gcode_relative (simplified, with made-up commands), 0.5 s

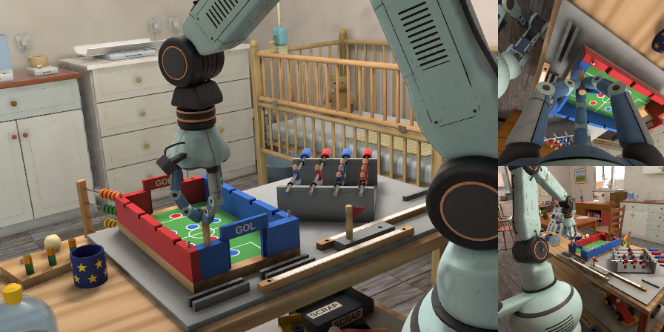R 207 -341 142, -1 -6 -100, 11 -99 6, 6, tips 0 -9 146, 9 6 146, -11 6 146. Base. Camera 519 505 489, -41 -87 -29, -89 44 -7

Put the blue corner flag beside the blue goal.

G91 G1 X0.0 Y0.0 Z1.0 A0.0 B0.0 C0.0 S16.6
M100 (thumb) 0.0 -12.7 2.7
M100 (index) 14.8 7.0 4.8
M100 (middle) -14.6 7.3 5.5
